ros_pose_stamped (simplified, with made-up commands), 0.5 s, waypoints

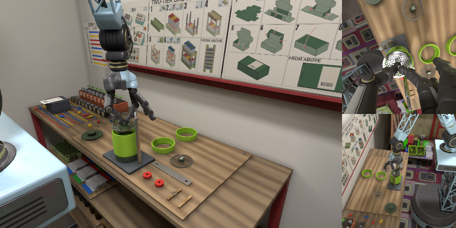R 513 215 966, 1 0 -100, 90 -43 0, 0, tips 0 -14 176, 30 95 176, 0 9 179, -30 99 175. Base. Camera 81 -400 1275, 69 62 -38, 66 -75 -2
pose: {position: {x: 0.5132, y: 0.2151, z: 0.9662}, orientation: {x: 0.847, y: 0.532, z: 0.002, w: 0.001}}
gripper: {position: 0.0000}
thumb: {thumb_x: 0.0000, thumb_y: -0.0143, thumb_z: 0.1760}
index: {index_x: 0.0303, index_y: 0.0950, index_z: 0.1760}
middle: {middle_x: 0.0000, middle_y: 0.0086, middle_z: 0.1788}
ring: {ring_x: -0.0303, ring_y: 0.0992, ring_z: 0.1749}
base: {forward: 0.0000, left: 0.0000, turn_left: 0.000}

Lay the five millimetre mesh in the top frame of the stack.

pose: {position: {x: 0.5142, y: 0.2119, z: 0.9630}, orientation: {x: 0.847, y: 0.531, z: 0.001, w: 0.000}}
thumb: {thumb_x: 0.0000, thumb_y: -0.0009, thumb_z: 0.1698}
index: {index_x: 0.0303, index_y: 0.0947, index_z: 0.1761}
middle: {middle_x: 0.0000, middle_y: -0.0149, middle_z: 0.1667}
ring: {ring_x: -0.0303, ring_y: 0.0990, ring_z: 0.1750}
